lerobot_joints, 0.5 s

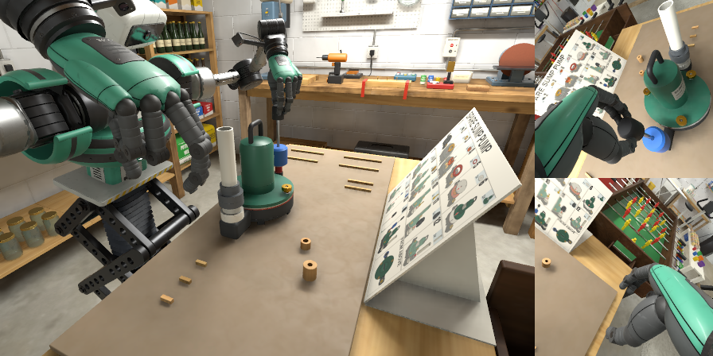R joints 119 73 -76 98 87 -86 20, 532 -360 1124, 0 0 -100, 100 8 0, 62, tips 15 8 125, 23 85 126, 7 86 126, -10 40 66, -21 39 60. L joints 95 71 -55 121 101 -79 8, 439 184 1066, -2 -2 -100, -70 71 0, 25, tips 15 -25 124, 23 -67 125, 6 -64 125, -10 -43 56, -22 -42 51. Torso joints 191. Base. Camera 757 -577 1254, -38 81 -43, 91 42 -3
{"right_j1.pos": 119.5, "right_j2.pos": 72.9, "right_j3.pos": -75.8, "right_j4.pos": 97.7, "right_j5.pos": 86.9, "right_j6.pos": -86.0, "right_j7.pos": 20.4, "right_grip.pos": 65, "right_thumb_x.pos": 15.3, "right_thumb_y.pos": 8.0, "right_thumb_z.pos": 124.6, "right_index_x.pos": 23.4, "right_index_y.pos": 85.1, "right_index_z.pos": 125.7, "right_middle_x.pos": 6.6, "right_middle_y.pos": 85.6, "right_middle_z.pos": 125.5, "right_ring_x.pos": -10.0, "right_ring_y.pos": 40.3, "right_ring_z.pos": 66.2, "right_little_x.pos": -21.1, "right_little_y.pos": 39.4, "right_little_z.pos": 59.5, "left_j1.pos": 95.1, "left_j2.pos": 70.8, "left_j3.pos": -54.8, "left_j4.pos": 121.3, "left_j5.pos": 101.3, "left_j6.pos": -79.3, "left_j7.pos": 8.0, "left_grip.pos": 27, "left_thumb_x.pos": 14.7, "left_thumb_y.pos": -25.4, "left_thumb_z.pos": 123.8, "left_index_x.pos": 23.4, "left_index_y.pos": -67.3, "left_index_z.pos": 125.0, "left_middle_x.pos": 6.1, "left_middle_y.pos": -64.4, "left_middle_z.pos": 124.8, "left_ring_x.pos": -10.0, "left_ring_y.pos": -42.8, "left_ring_z.pos": 55.6, "left_little_x.pos": -21.9, "left_little_y.pos": -42.2, "left_little_z.pos": 50.8, "t1.pos": 191.3, "forward.pos": 0.0, "left.pos": 0.0, "turn_left.pos": 0.0}

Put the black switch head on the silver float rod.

{"right_j1.pos": 119.5, "right_j2.pos": 72.9, "right_j3.pos": -75.8, "right_j4.pos": 97.8, "right_j5.pos": 86.9, "right_j6.pos": -86.1, "right_j7.pos": 20.4, "right_grip.pos": 65, "right_thumb_x.pos": 15.3, "right_thumb_y.pos": 7.6, "right_thumb_z.pos": 124.6, "right_index_x.pos": 23.3, "right_index_y.pos": 85.2, "right_index_z.pos": 125.7, "right_middle_x.pos": 6.5, "right_middle_y.pos": 85.1, "right_middle_z.pos": 125.5, "right_ring_x.pos": -10.0, "right_ring_y.pos": 40.4, "right_ring_z.pos": 66.3, "right_little_x.pos": -20.7, "right_little_y.pos": 39.5, "right_little_z.pos": 59.6, "left_j1.pos": 94.4, "left_j2.pos": 71.3, "left_j3.pos": -55.1, "left_j4.pos": 122.0, "left_j5.pos": 100.9, "left_j6.pos": -78.5, "left_j7.pos": 7.8, "left_grip.pos": 31, "left_thumb_x.pos": 14.5, "left_thumb_y.pos": -22.9, "left_thumb_z.pos": 123.9, "left_index_x.pos": 23.7, "left_index_y.pos": -69.9, "left_index_z.pos": 124.9, "left_middle_x.pos": 6.1, "left_middle_y.pos": -67.0, "left_middle_z.pos": 124.6, "left_ring_x.pos": -10.2, "left_ring_y.pos": -42.4, "left_ring_z.pos": 56.0, "left_little_x.pos": -21.2, "left_little_y.pos": -41.4, "left_little_z.pos": 51.6, "t1.pos": 191.1, "forward.pos": -0.1, "left.pos": 0.0, "turn_left.pos": 0.0}
